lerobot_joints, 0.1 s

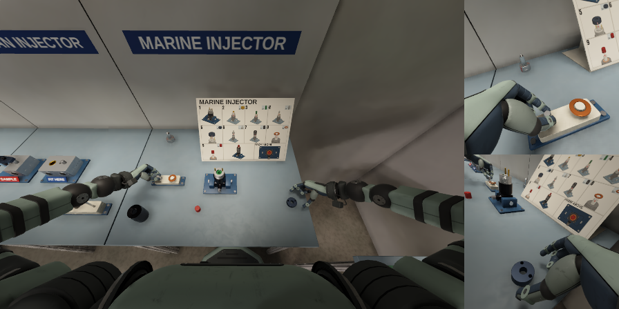R joints 120 75 12 109 3 -25 -75, 362 -272 41, -29 50 -82, 87 49 -1, 43, tips 13 1 105, 13 77 105, 5 37 63, -8 34 55. L joints 110 81 28 105 0 -5 -52, 453 327 50, 6 -59 -80, -99 -11 1, 1, tips 13 -28 104, 13 -47 106, 6 -37 58, -8 -34 52. Torso joints 774. Base. Head 0 54. Camera 126 0 677, 58 0 -82, 0 -100 0
{"right_j1.pos": 120.1, "right_j2.pos": 74.8, "right_j3.pos": 12.4, "right_j4.pos": 108.7, "right_j5.pos": 2.8, "right_j6.pos": -24.8, "right_j7.pos": -75.2, "right_grip.pos": 53, "right_thumb_x.pos": 13.1, "right_thumb_y.pos": 1.2, "right_thumb_z.pos": 104.7, "right_index_x.pos": 12.7, "right_index_y.pos": 76.8, "right_index_z.pos": 105.5, "right_middle_x.pos": 4.7, "right_middle_y.pos": 36.6, "right_middle_z.pos": 62.5, "right_ring_x.pos": -8.2, "right_ring_y.pos": 33.6, "right_ring_z.pos": 55.2, "left_j1.pos": 110.3, "left_j2.pos": 80.8, "left_j3.pos": 27.8, "left_j4.pos": 105.4, "left_j5.pos": -0.2, "left_j6.pos": -4.8, "left_j7.pos": -52.1, "left_grip.pos": 1, "left_thumb_x.pos": 12.8, "left_thumb_y.pos": -28.3, "left_thumb_z.pos": 104.5, "left_index_x.pos": 13.4, "left_index_y.pos": -47.0, "left_index_z.pos": 105.6, "left_middle_x.pos": 5.7, "left_middle_y.pos": -36.7, "left_middle_z.pos": 58.3, "left_ring_x.pos": -8.3, "left_ring_y.pos": -33.9, "left_ring_z.pos": 52.0, "t1.pos": 773.6, "forward.pos": 0.0, "left.pos": 0.0, "turn_left.pos": 0.0, "pan.pos": 0.1, "tilt.pos": 54.5}

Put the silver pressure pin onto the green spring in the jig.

{"right_j1.pos": 120.1, "right_j2.pos": 74.8, "right_j3.pos": 12.3, "right_j4.pos": 108.7, "right_j5.pos": 2.8, "right_j6.pos": -24.8, "right_j7.pos": -75.2, "right_grip.pos": 53, "right_thumb_x.pos": 13.1, "right_thumb_y.pos": 1.3, "right_thumb_z.pos": 104.7, "right_index_x.pos": 12.8, "right_index_y.pos": 77.2, "right_index_z.pos": 105.4, "right_middle_x.pos": 4.7, "right_middle_y.pos": 36.6, "right_middle_z.pos": 62.7, "right_ring_x.pos": -8.2, "right_ring_y.pos": 33.6, "right_ring_z.pos": 55.1, "left_j1.pos": 116.9, "left_j2.pos": 84.3, "left_j3.pos": 29.0, "left_j4.pos": 109.6, "left_j5.pos": 8.0, "left_j6.pos": -3.5, "left_j7.pos": -52.6, "left_grip.pos": 0, "left_thumb_x.pos": 14.0, "left_thumb_y.pos": -39.1, "left_thumb_z.pos": 101.1, "left_index_x.pos": 15.4, "left_index_y.pos": -35.1, "left_index_z.pos": 101.2, "left_middle_x.pos": 5.7, "left_middle_y.pos": -36.6, "left_middle_z.pos": 56.7, "left_ring_x.pos": -8.3, "left_ring_y.pos": -33.9, "left_ring_z.pos": 50.6, "t1.pos": 773.7, "forward.pos": -0.1, "left.pos": 0.2, "turn_left.pos": 0.0, "pan.pos": 0.1, "tilt.pos": 54.4}
